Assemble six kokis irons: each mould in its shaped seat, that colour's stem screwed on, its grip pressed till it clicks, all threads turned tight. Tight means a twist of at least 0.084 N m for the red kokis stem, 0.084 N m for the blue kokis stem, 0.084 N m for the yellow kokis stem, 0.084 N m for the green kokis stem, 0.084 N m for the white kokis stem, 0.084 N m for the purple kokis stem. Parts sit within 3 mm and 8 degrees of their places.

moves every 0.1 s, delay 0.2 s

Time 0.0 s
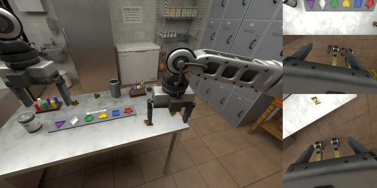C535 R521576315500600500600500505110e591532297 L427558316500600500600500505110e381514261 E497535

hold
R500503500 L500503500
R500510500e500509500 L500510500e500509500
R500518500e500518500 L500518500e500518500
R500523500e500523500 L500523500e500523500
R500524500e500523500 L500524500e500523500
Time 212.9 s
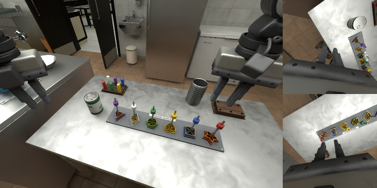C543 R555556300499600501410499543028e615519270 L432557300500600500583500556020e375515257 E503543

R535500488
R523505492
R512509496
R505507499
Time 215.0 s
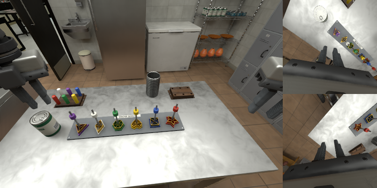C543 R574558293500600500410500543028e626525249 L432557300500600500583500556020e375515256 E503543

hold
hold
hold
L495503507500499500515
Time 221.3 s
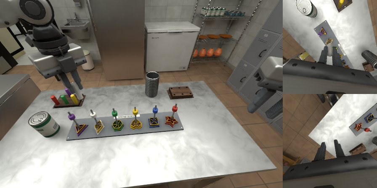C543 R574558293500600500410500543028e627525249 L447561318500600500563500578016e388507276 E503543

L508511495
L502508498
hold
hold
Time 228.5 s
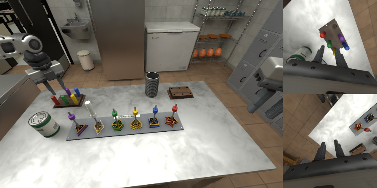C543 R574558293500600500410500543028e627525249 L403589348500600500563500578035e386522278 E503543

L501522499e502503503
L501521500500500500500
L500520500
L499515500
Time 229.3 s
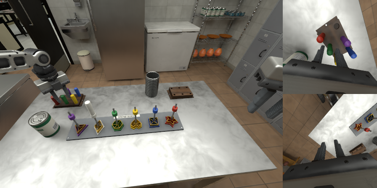C543 R574558293500600500410500543028e627525249 L403602347500600500563500578035e387525280 E503543

hold
L500500500500500500465
hold
hold
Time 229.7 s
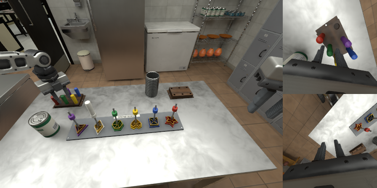C543 R574558293500600500410500543028e627525249 L403602347500600500563500578035e387526280 E503543

hold
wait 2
L501490500
L501478500
L502463500
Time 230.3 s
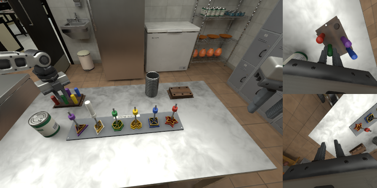C543 R574558293500600500410500543028e627525249 L403602347500600500563500578016e387526280 E503543

L505454498
L515453493e498481493
L527458487
L538467482
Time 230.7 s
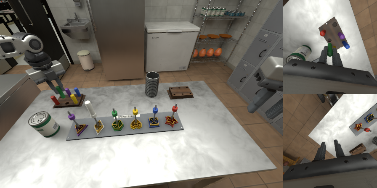C543 R574558293500600500410500543028e627525249 L405585347500600500563500578016e386521278 E503543

L545475479
L549482478
L551487477e508486505
L551489477
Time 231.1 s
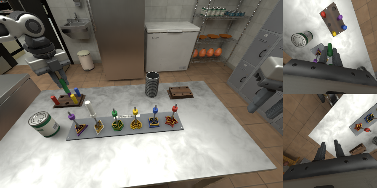C543 R574558293500600500410500543028e627525249 L422572339500600500563500578016e386515276 E503543

L550490477
L550490477
L550489477
L551489477e523484515
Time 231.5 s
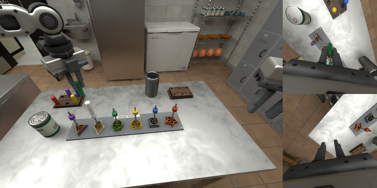C543 R574558293500600500410500543028e627525249 L443568329500600500563500578016e390510279 E503543

L550490478e526483515
L544493480e526486514
L536496484
L524502489
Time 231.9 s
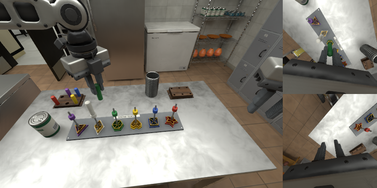C543 R574558293500600500410500543028e626525249 L465563319500600500563500578016e400503286 E503543

L513507494
L505507498
hold
hold
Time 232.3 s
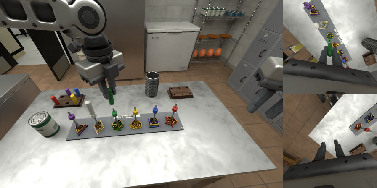C543 R574558293500600500410500543028e627525249 L474564315500600500563500578016e407501290 E503543

hold
L498507500
L498514500
L499518501
L500517501
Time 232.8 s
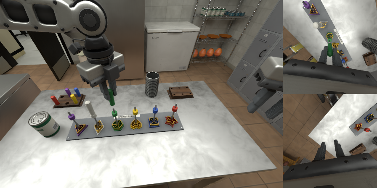C543 R574558293500600500410500543028e626525249 L474566315500600500563500578016e407502290 E503543

L500515500
L500512500
L500510500
L500508500
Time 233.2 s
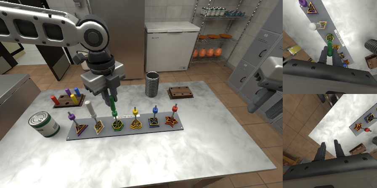C543 R574558293500600500410500543028e627525249 L474573316500600500563500578016e407505292 E503543

L500506500
L500504500
hold
hold
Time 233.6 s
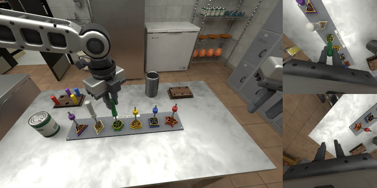C543 R574558293500600500410500543028e627525249 L473576316500600500563500578016e407507293 E503543

L500507500
L500511500
L499516500
R500501501 L499520500e502505503
L499523500
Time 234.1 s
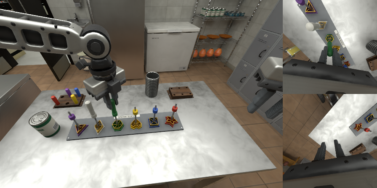C543 R574558294500600500410500543028e626525249 L474577316500600501563500578016e407507293 E503543

L499526500
hold
L500502502
L500501502499500500500
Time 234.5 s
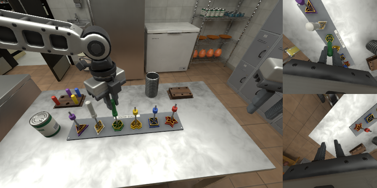C542 R574558294500600501410499543028e627525249 L474577316500600501563499578016e407507294 E503543

R500499501
hold
hold
L500500500
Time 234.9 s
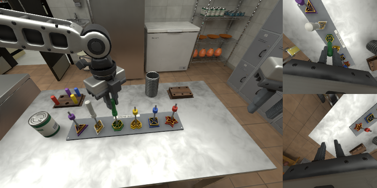C543 R574558293500600500410500543028e627525249 L474577316500600500563500578016e407506293 E503543

L499499500
hold
hold
L500499500501500500500
hold
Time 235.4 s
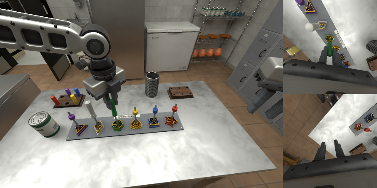C543 R574558293500600500410500543028e627525249 L473577316500600500563500578016e407506292 E503543

hold
L500498500
L500497500
hold
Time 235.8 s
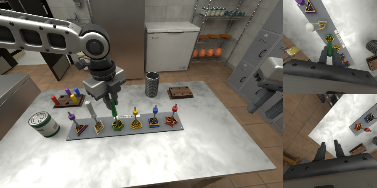C543 R574558293500600500410500543028e627525248 L473577316500600500563499578016e407506292 E503543

hold
hold
L500501501
L500503501
L500503500
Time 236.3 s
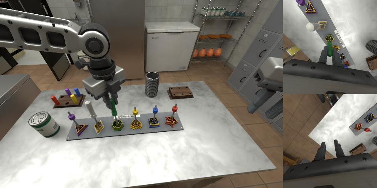C543 R574558293500600500410500543028e627525248 L473576316500600501563499578016e407506292 E503543

L500502500500500500514
hold
hold
hold
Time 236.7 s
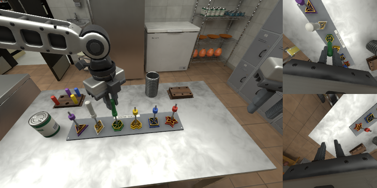C543 R574558293500600500410500543028e627525249 L473577316500600500563500578029e407507292 E503543

L500499500
L500491500
L500481500
L500468500
L496460502500500500505e497483490
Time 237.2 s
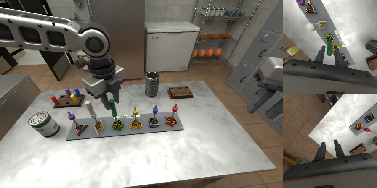C543 R574558293500600500410500543028e627525248 L473574316500600500563500578030e407506292 E503543

L484464509500501500500
L470475517500502500500
L460494522500503500500
L457510524500504500500
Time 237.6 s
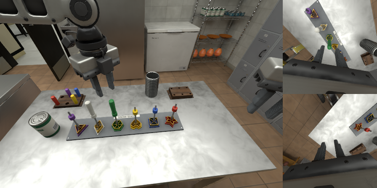C543 R574558293500600500410500543028e626525249 L469560318500600501564499577035e404501288 E503543

L457520524500504501500
L458523524500503501500e484514492
L459524524500503501500e486513492
L459524524501504500500e489513494
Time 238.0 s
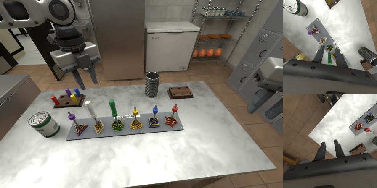C543 R574558293500600500410500543028e627525248 L451564328500600500568500574035e395507283 E503543

L459524523501504500500
L459523523500504500500
L459524523500504500500
L461523523500504501500
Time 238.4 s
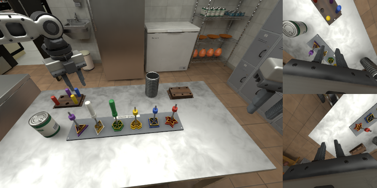C543 R574558293500600500410500543028e627525248 L433574338501600501572499570035e390513281 E503543

L467521519501503501500
L474519515501503500500
L484517509500503500500
L493514505500503500500
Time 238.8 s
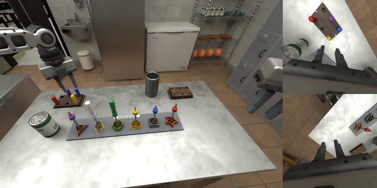C543 R574558293500600500410500543028e627525248 L417584347500600500575500566035e389519281 E503543

L498507502
hold
L500500500
hold
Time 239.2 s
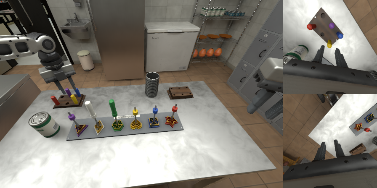C543 R574558293500600500410500543028e627525248 L414589349501600500577499563035e389521282 E503543

L501502500
L501508499
L501516499500500501500e502503503
L500522499e502505503
L501522500e502506503
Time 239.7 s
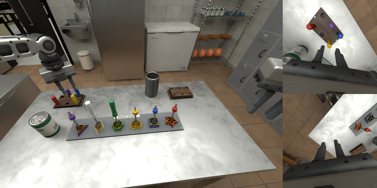C543 R574558293500600500410500543028e627525248 L414590349501600501577499563035e389522282 E503543

L500519500
L500515500
L500511500
L500508500
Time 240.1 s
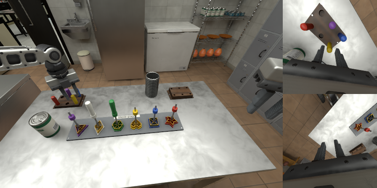C543 R574559293500600500410500543028e627525248 L414599349500600500577500564035e390525284 E503543

hold
hold
L500500500500500500465
hold
